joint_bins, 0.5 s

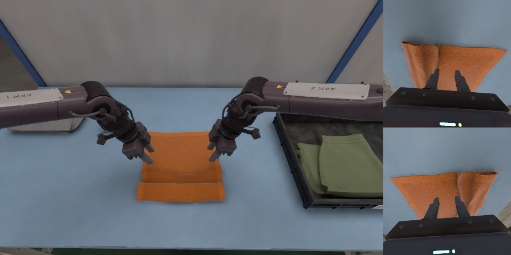R joints 96 32 -115 93 -51 14 59, 506 -71 81, -2 33 -95, -100 -5 0, 39. L joints 98 45 -118 98 -51 13 58, 497 147 80, 1 -33 -95, 100 4 0, 38. Torso joints 759. Base. Head 0 49. Camera 135 1 647, 66 0 -76, 0 -100 0

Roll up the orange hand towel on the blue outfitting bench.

124 73 119 44 110 152 108 90 122 76 125 53 111 147 114 88 128 128 128 128 128 128
